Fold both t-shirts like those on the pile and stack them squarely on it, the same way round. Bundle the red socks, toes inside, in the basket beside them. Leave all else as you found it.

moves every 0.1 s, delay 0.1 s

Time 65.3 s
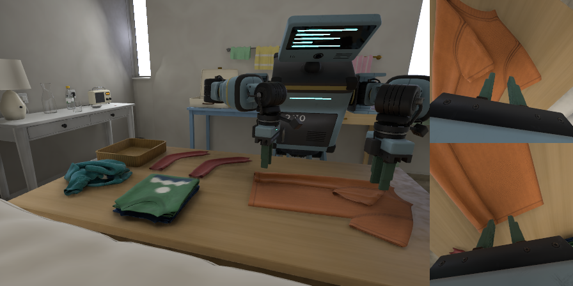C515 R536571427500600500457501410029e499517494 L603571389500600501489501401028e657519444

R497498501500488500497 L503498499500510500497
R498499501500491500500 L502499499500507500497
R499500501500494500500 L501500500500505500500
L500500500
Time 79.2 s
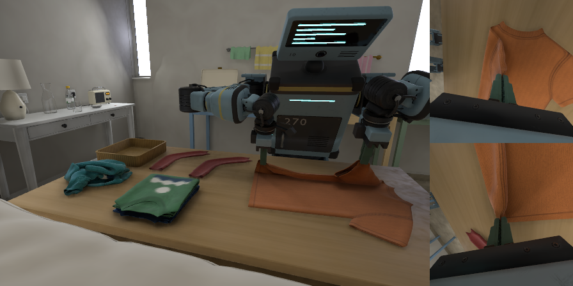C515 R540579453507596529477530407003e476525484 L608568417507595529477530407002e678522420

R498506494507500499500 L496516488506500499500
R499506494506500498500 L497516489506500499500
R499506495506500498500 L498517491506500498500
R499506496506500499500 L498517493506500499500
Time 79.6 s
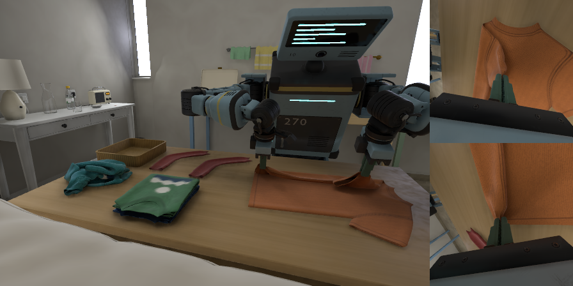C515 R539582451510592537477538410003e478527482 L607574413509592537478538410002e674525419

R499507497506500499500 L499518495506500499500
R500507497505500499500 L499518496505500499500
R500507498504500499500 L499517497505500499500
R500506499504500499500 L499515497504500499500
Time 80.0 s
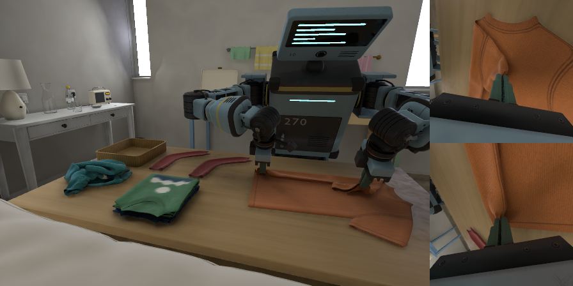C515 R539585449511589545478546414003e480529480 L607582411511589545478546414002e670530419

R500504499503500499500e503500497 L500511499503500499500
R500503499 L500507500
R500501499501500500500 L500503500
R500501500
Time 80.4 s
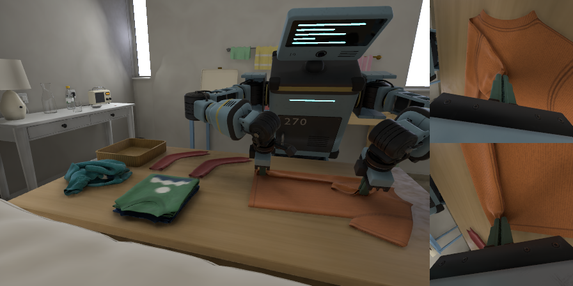C515 R539586449512587548479550416003e481530479 L607586410512587548479549416002e668533419

hold
L500500500
R500499500499500500512 L500500500500500500512
R499497497498500500500 L499499497
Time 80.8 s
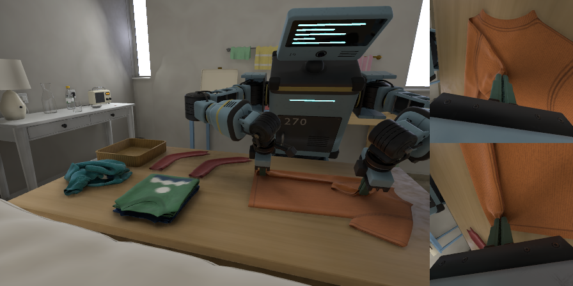C515 R539586449512587548479550416004e481530479 L607586410512587548479549416011e668534419

R498496494497500500517 L499497494498500500509
R498497492496499501500 L498497493496500501500
R498499492495499501503 L498499492496500501504
R499500492495500501500 L498501492496500501500
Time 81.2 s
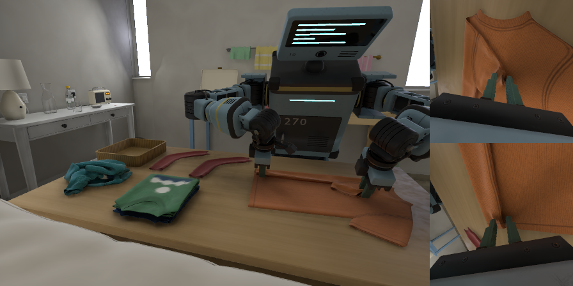C515 R538585446511589544479545413024e481529478 L606585408511589545478546414024e667533419

R498501491495500501504 L497501491495500501504
R498501491495500501500 L497501491494500501500e502494500
R498501491494500502500 L498501491494500501500e500494499
R498501492494500502500 L498501492495500501500e501496500
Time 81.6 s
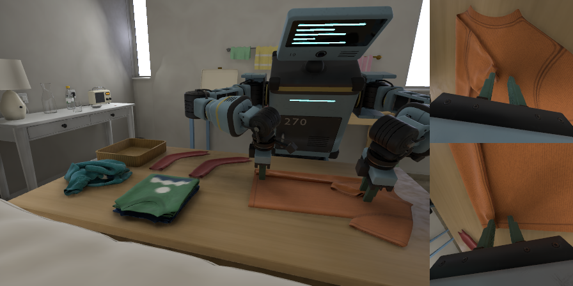C515 R537586443509592537478538410028e481528478 L605586404510592538478539411028e667531419

R498500492495500501500 L498501492495500502500
R498499492496500501500 L498500492495500502500
R498498491496500501503 L498498491496500501503
R498497491496500501500 L498497492496500501500
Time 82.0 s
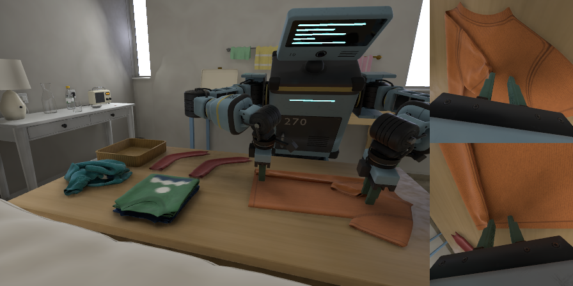C515 R536585439507595530478531408028e481527479 L604586400508595531477532408028e667530419

R497497492496500501500 L498497492496500501500
R498496493496500501500 L499496492496500501500
R498496493496500500500 L499496493497500501500
L499497495498500500500
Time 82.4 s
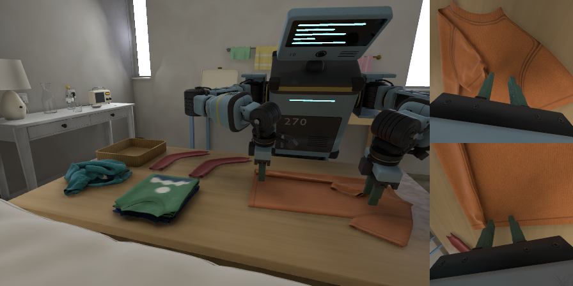C515 R535584436506597525477525406031e481526478 L603584397506597525476526406031e667529419

R499499498
hold
hold
R499497496499500501500 L500497495499500501500
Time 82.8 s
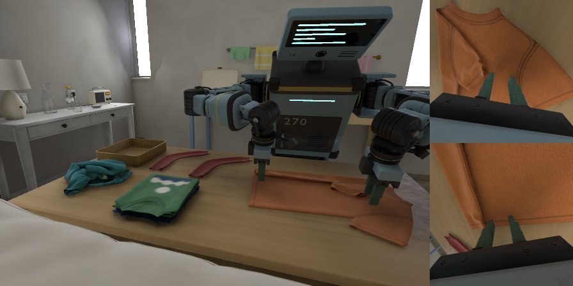C515 R535583435506597523477524406031e481526479 L603584396506597524476525406031e667528419

R498493490497500501500 L498493489497500501500
R496489483495500501500e503490497 L497489482495499501500
R494487478494500502500 L495488477494499502500
R493489476494501502500 L495489474493500502500
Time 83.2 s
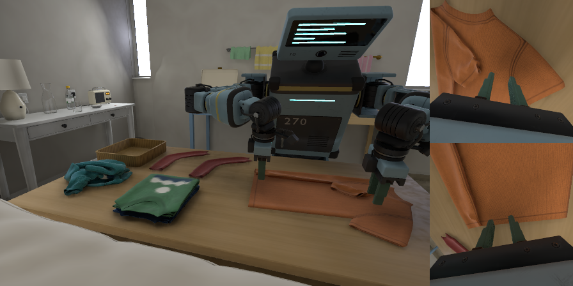C515 R533580429504598518477519404031e482524478 L602580390505598519477520405031e666526419

R493492475494501502500 L495492474493500502500
R494494475494500501500 L495494474493500502500
R494497475493500501500 L495497474493500501500
R493500475494500501500 L495500475495500501500
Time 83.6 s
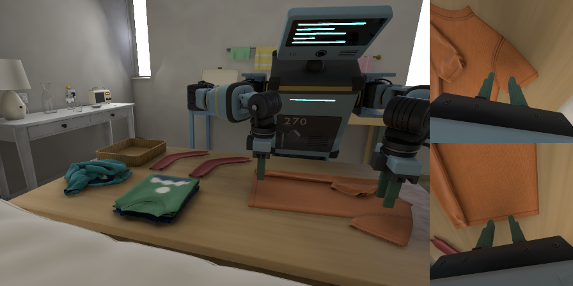C515 R530576418502600509476510403031e484521475 L600577378502600509476509403031e661524419

R493503475496500501500 L495503475496500501500
R493506475497500501500e511499490 L494507475497500501500
R493508475497500501500 L494509476497500501500
R494509478497500501500 L495510479497500501500
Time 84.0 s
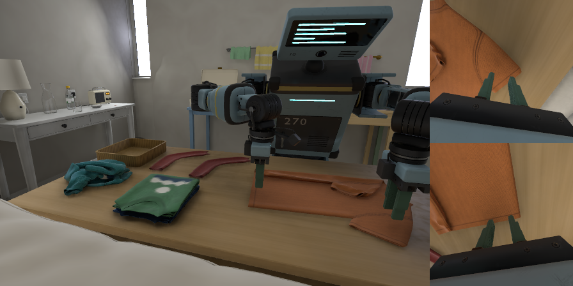C515 R527579406500600503476503403031e489522471 L597579366500600503476503403031e650524420

R495510481497500501500 L496510482497500501500
R496508486 L497508487
R498506491 L498506491498500500500
R499503496499500500500
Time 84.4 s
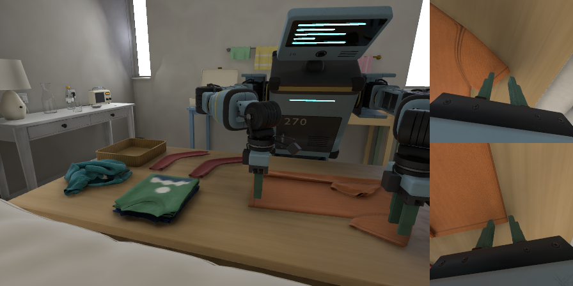C515 R525582400499600501476501403031e492523469 L596582360500600501476501403031e643526421

hold
hold
hold
R499504500 L501504499
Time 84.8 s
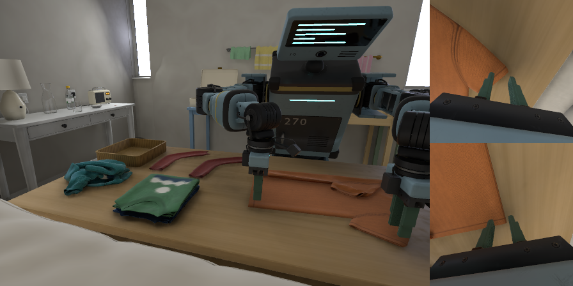C515 R525583399499600500476500403031e493524468 L596583360500600500476500403031e642526421

R498508500 L501508498501500500500
R498510500501500499500 L502510498
R498509500 L501510499501500499500
R499509500 L502510499
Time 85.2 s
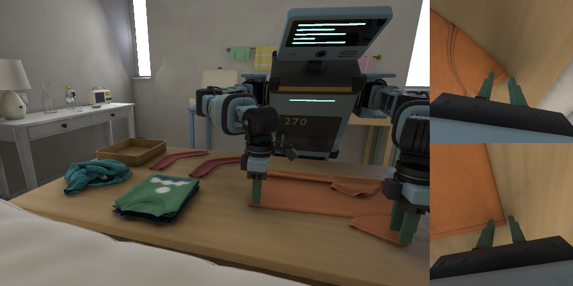C515 R524586399500600501476501403031e493525468 L597586359500600501476501403031e641527422

R498509500 L502509499501500500500
hold
R500502500501500500500
R500500500
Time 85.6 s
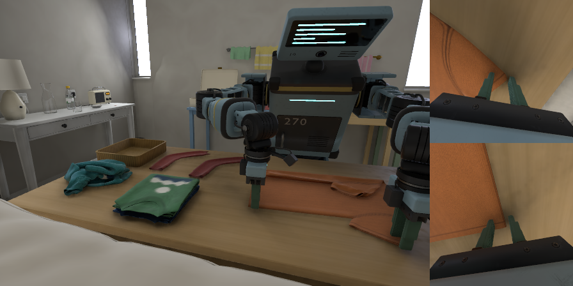C515 R523589399500600502476502403031e493527468 L597589359500600502476502403031e638529423

R500500500500500500500
R500500500
R500501500 L500501500
R500502500 L500502500
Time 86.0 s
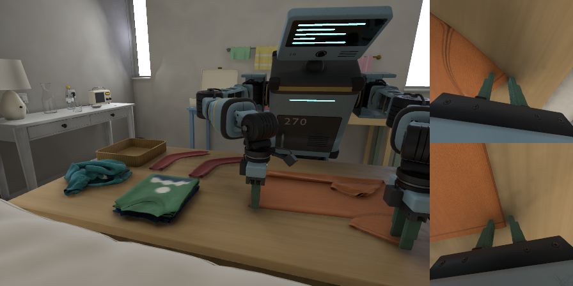C515 R523589399500600501476502403031e493527468 L597589359500600502476502403031e638529423

R500502500 L500503500
R500502500 L500503500
R501502500 L500503500
R501503500
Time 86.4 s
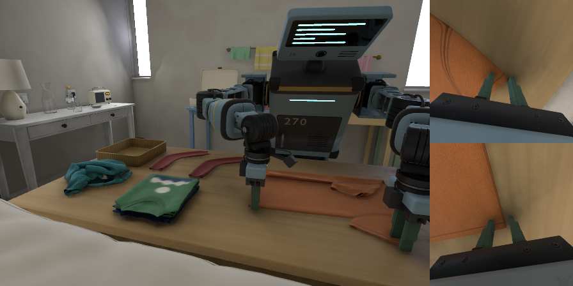C515 R523590400500600501476502403031e493528468 L597590359500600502476502403031e638529423

R500503500 L500502500
R500502500500500500494 L500503500500500500494
R500502501 L500502501
R500503502500500500493 L501502502500500500490
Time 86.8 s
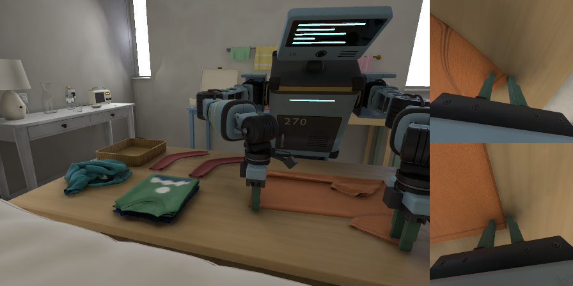C515 R524590400500600501476501403025e493528468 L597590359500600502476502403025e637530423

R500502502 L501503502500500500492
R500502502500500500492 L501503502500500500491
R500503503 L501502502500500500497
R500503503500500500497 L501503502500500500497
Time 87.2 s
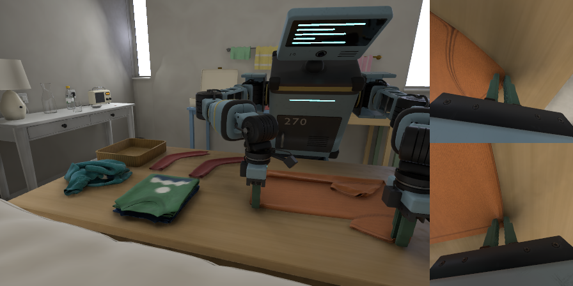C515 R524590401500600501476501403012e492528469 L598590360500600502476502403011e641530422

R500502503 L501503503
R500503503500500500497 L501502503
R500503503 L501503502500499500497
R500502503 L501503502
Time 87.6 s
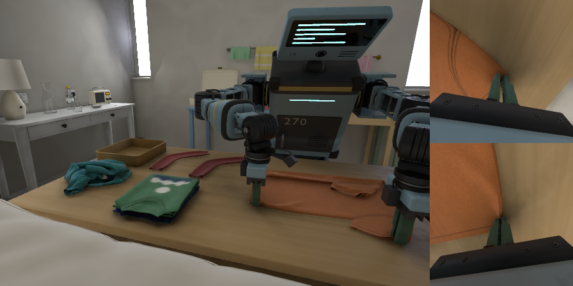C515 R524590402500600501476501403004e491528470 L598590361500600502476502403003e644530421

R500503503501500500500 L501502503
R500503503 L501503503
hold
R500502501
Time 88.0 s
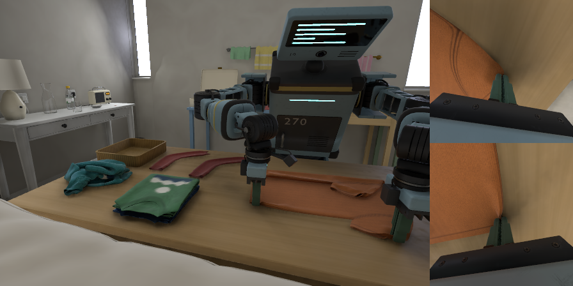C515 R525590403500600501476501403004e491528470 L598590362500600502477501403003e646530421

hold
L500502501
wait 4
R500501501500500500500 L501498501
R500498501499500500500 L501493503499500500500
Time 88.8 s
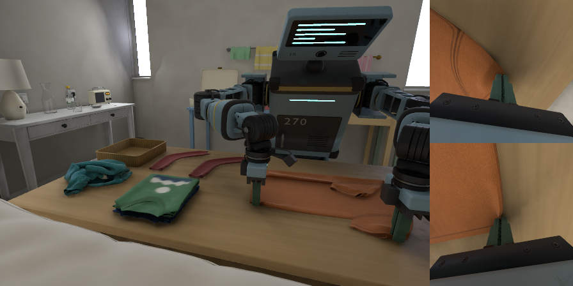C515 R525590403500600501476501403004e491528470 L598590362500600502477502403003e646530421

R500494502498500501500 L501486505497501500500
R500491503497500501500 L502481506497501500500
R500490504497500501500 L503480508497500500500
R500491504497500501500 L503481509497500501500
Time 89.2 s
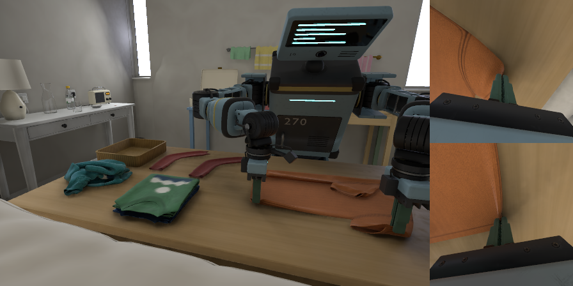C515 R525588404499600498476498403003e489527471 L599584364500600498476498403003e653528419

R501491504497500500500 L503481510497500501500
R501491505497500500500 L503481511497500500500
R501491505497500501500 L503482512497500500500
R501492505497500501500 L503482512498500501500
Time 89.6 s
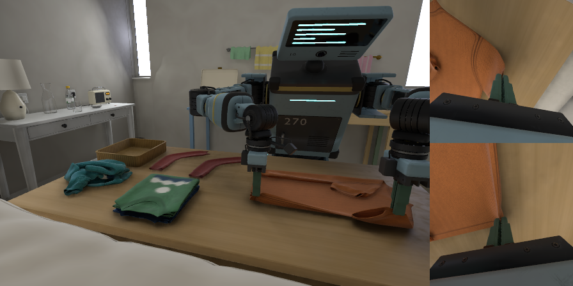C515 R525584406499600494476494403003e486525474 L600576369499600493476493403003e661525419

R502492506496500501500 L504483514498500501500e516490500
R502493507496500501500 L504484515497500501500
R501493508497500501500 L504484515497500501500
R501493508497500501500 L504485516497500500500
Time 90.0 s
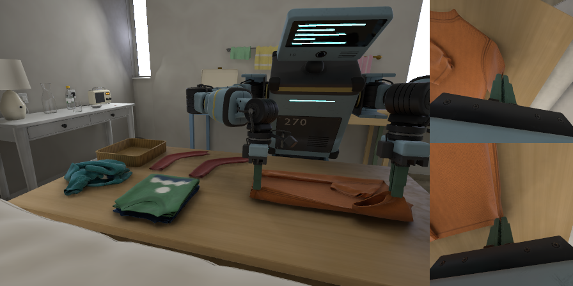C515 R526581408497599488476488404003e483524476 L601569375498599489476489404003e669521419

R501494508497500501500 L504488517497500500500
R502495508496500500500 L504490517497500501500
R502495508496500500500 L505491517497500501500
R502495509496500501500 L505491518497500501500
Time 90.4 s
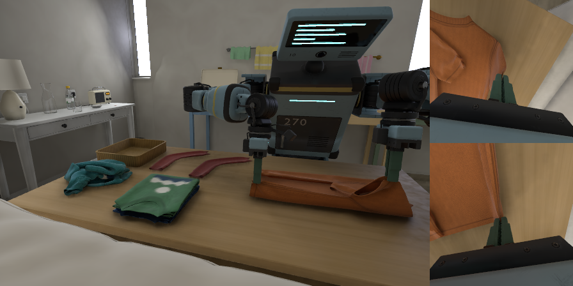C515 R527577412496598482477481405003e479523480 L603562383496599483476483404003e677518420

R502495509496500501500e494494507 L505492520497500501500
R502496510496500501500 L505493521497500500500
R502497510497500501500 L505494521497500500500
R502497510497500501500 L505495521497500501500
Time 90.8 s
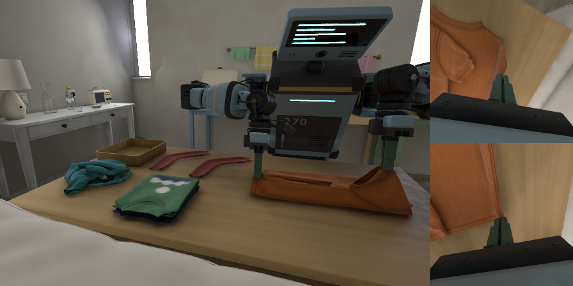C515 R528575416494597476477475406003e477521484 L606559392495597478476478405003e682517421

R502497509496500501500 L505496520497500501500e513494504
R502498509496500501500 L505497520497500501500e509496503
R502500509496500501500 L505500521497500501500e510499503
R502502508496500501500 L506504521497500500500
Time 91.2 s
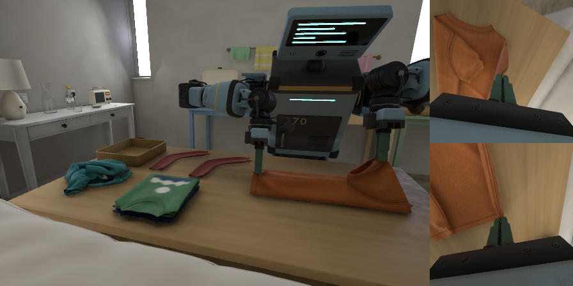C515 R529574420493595471477470407003e475521486 L607557400494596474477473407003e686516422

R502502507495500501500 L505504520497500500500
R502504508495500501500 L505507520497500501500
R501504507496500501500 L505509520497500501500
R502504507496500501500 L505510520497500501500
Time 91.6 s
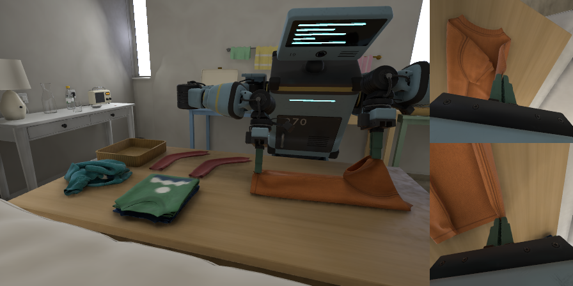C515 R530575423491593464478463410003e473522488 L610559409493595469477468408003e690517423

R502505506496500501500 L505511518497500500500
R501506505496500501500 L505511517497500500500
R500506504496500501500 L504512517497500501500
R501505503495500501500 L504514517497500501500
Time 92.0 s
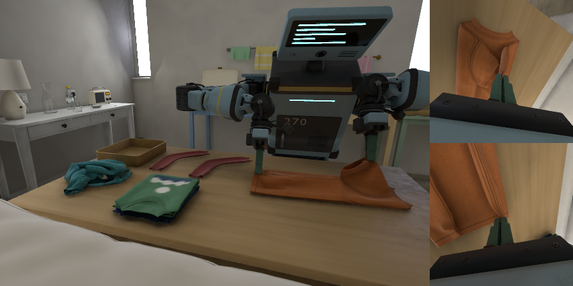C515 R530577426490590458478457412003e472524490 L612564417492593464477464410003e692519424

R501506502495500501500 L504516516497500501500
R500507503496500501500 L503517515497500501500
R499508502496500501500 L502518513497500500500e497507499
R500509501496500501500 L502519510498500500500
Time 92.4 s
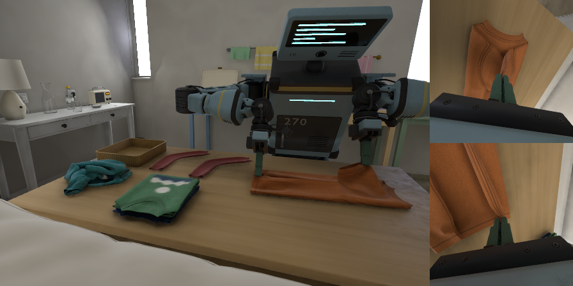C515 R530580427488587452479450416003e471526492 L614572425490591460478458412003e692524424

R500510500496500501500 L502520507498500501500
R500510499496500501500 L502520504498500501500
R500510498496500501500 L501518502498500500500
R500509498496500501500 L500516502498500500500
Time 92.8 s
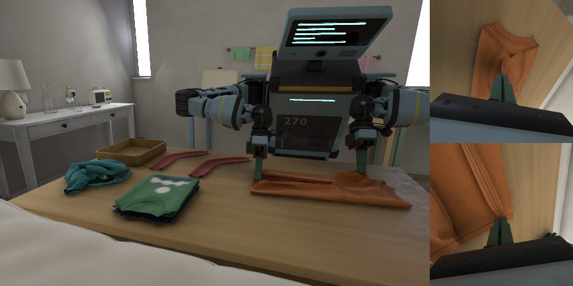C515 R530584427487584447480445419003e471529492 L614579428489590457478456413003e692528424

R500507498497500500500 L500512501
R499505498498500500500 L500508500499500501500
hold
R500501500 L500501500
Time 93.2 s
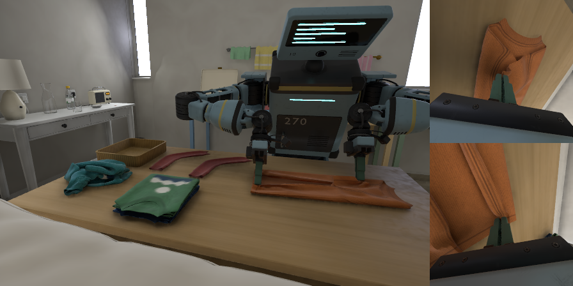C515 R530587426486581443481442421003e471531493 L614585428489589455478454414003e692532424

hold
hold
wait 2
R501498503 L500499500
R502497506 L500498500
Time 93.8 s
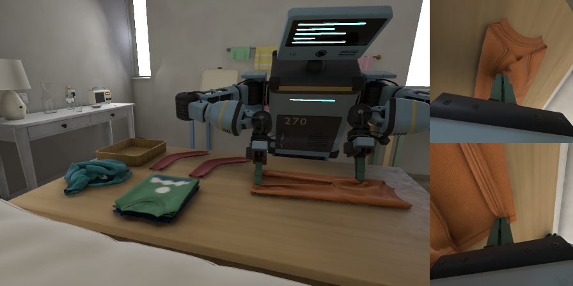C515 R530587427486581443481441421003e471532493 L614585428489589455479454414003e692532424

R501497507 L501498500499500500500
R501497506 L501498500
R501498504 L500499500
hold
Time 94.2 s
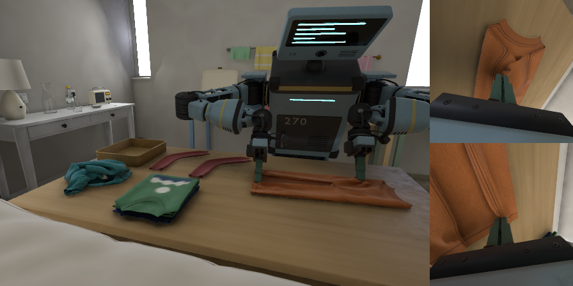C515 R531586429486581443481441421003e470531493 L615584428489588454479453414003e692532424

hold
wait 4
R501499502501500500508 L500499503501500500508
R502497505503500500519 L501498505503500499519
R502498508506500499500e501491497 L501498508505500499500
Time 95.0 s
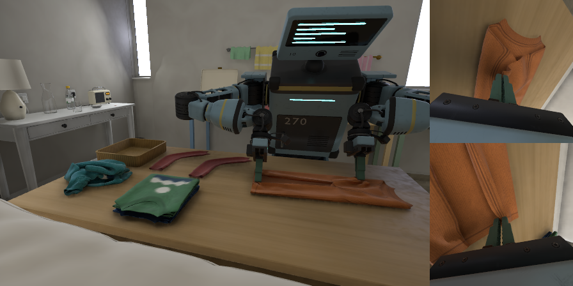C515 R531586430486581444480442421011e470531493 L615584429489589455479453414007e692532424

R502500510509500498505e500492498 L502500510507500499507
R503501512510500498500e500496498 L502501512508500498500e499496499
R503502513509500498503e501497499 L502502512508500498500
R503501512509500498500 L503502512508500498500
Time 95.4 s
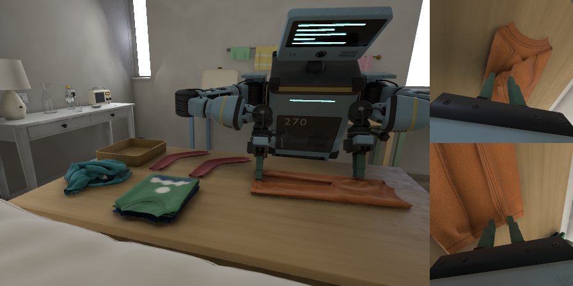C515 R532585434488588453479452415027e471528492 L615584433491593463478462410028e691531424

R503500512509500498500 L503501511508499498500
R504498512509500498500 L503498512509500498500
R503497513509500498500 L503496512509500498503
R503496511508500498500 L502495509508500498500
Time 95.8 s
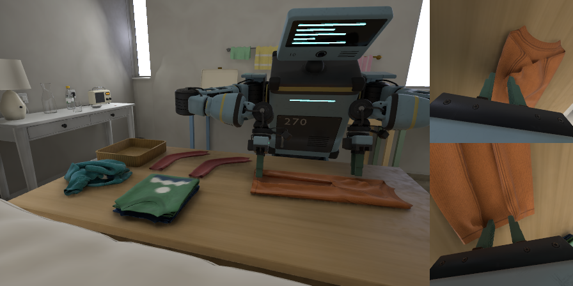C515 R534585439491593465478464409030e471527492 L617584438494597475477475406028e692530424

R502495509507500498500 L500495505506500498500
R502494508506500499500 L499494503505500499500
R501493507505500499500 L500493502503500499500
R501491507504500499500 L500492501503500499500
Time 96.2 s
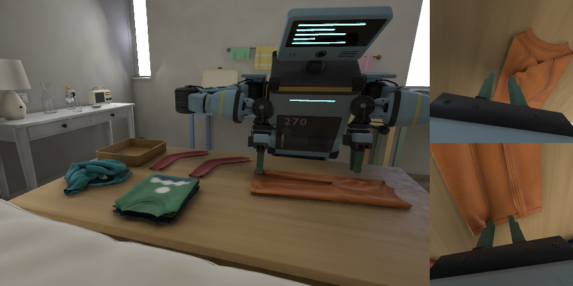C515 R535583444494597476477475406030e471525492 L617581441496599485476485404031e691529424

R500490506504500499500 L499491501503500499500
R500489506504500499500 L500490501503500499500
R500488505504500499500 L500489501503500499500
R500487504504500499500 L500488500503500500500
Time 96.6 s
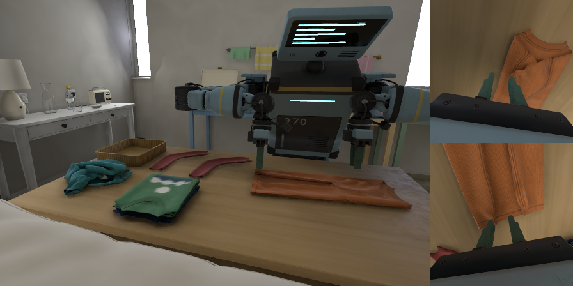C515 R535579446495598482477481405030e470523492 L617578441498599489476489403031e691527423

R500486504504500499500 L499488500503500500500
R499487503504500500500 L500489500502500499500
R499488502503500500500 L500490500502500499500
R499491501502500499500 L500493500
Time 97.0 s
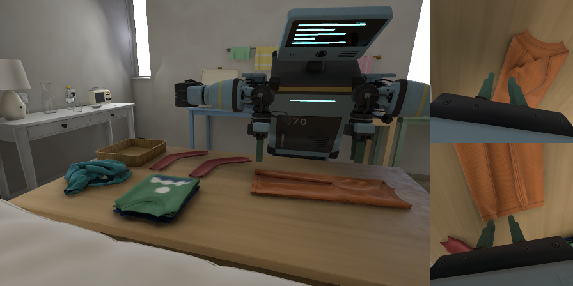C515 R535573448497599487477487404030e470520492 L617572441499600493476493403031e691524423

R499494500 L500496500
R499497500501501500500 L500498500
R500499500
hold
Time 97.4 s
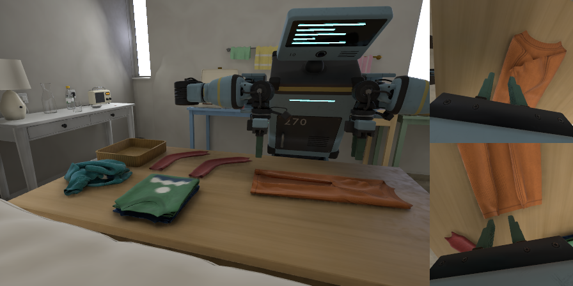C515 R535570448497599490476489403030e470519492 L617570441499600494476494403031e691523423

hold
hold
B499496499
B499488496
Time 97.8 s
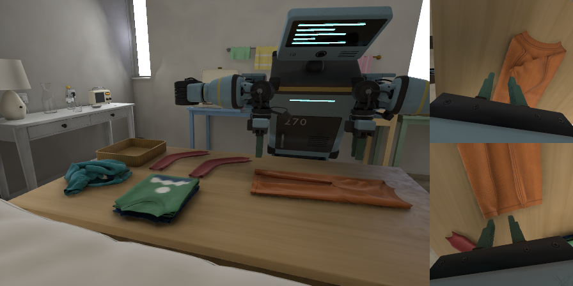C515 R535570449497599490476489404030e470519493 L617570441499600495476494403031e690523424

B499480493
B498474492
B498470491
B498470491
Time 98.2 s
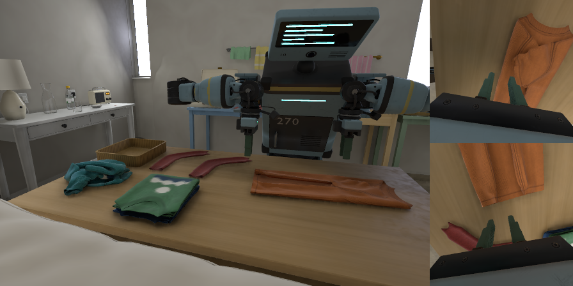C515 R524570453497599490474489404030e463519497 L606570444499600495474494404031e682523425

B498473491
B498478493
B498485495
B499493498
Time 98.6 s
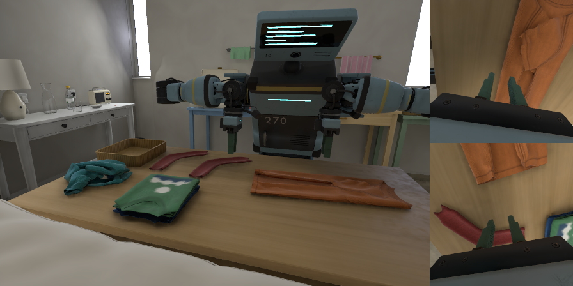C515 R511570459497599490471489405030e450519505 L593570448499600494472494404031e667523427

hold
L501500499
hold
hold
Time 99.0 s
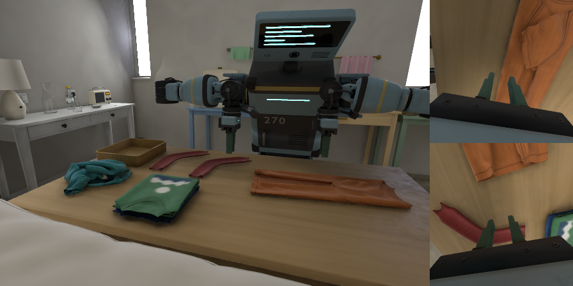C515 R511570460497599490471489405030e448519507 L592570449499600495472494404031e665523427

hold
hold
R502500500500503500500 L497500496500502500500
R505501500501506500500 L493500491500505500500
